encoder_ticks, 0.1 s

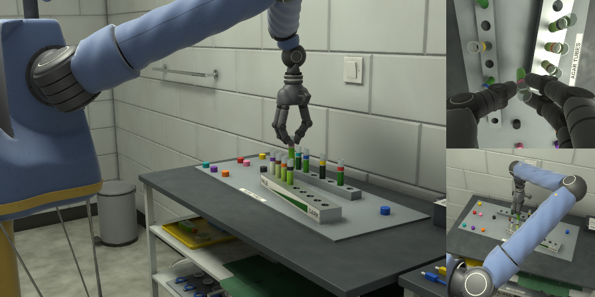R joints 121 34 -123 102 -71 22 -17, 784 -222 168, -1 0 -100, -99 16 1, 7, tips 0 -15 176, 15 14 178, -15 15 178. Torso joints 629. Camera -297 -1522 523, 52 83 -22, 84 -54 -3
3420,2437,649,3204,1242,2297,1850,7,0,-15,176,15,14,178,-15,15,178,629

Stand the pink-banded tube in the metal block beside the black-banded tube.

3441,2490,626,3233,1236,2297,1831,0,0,-8,173,15,9,176,-15,9,176,629
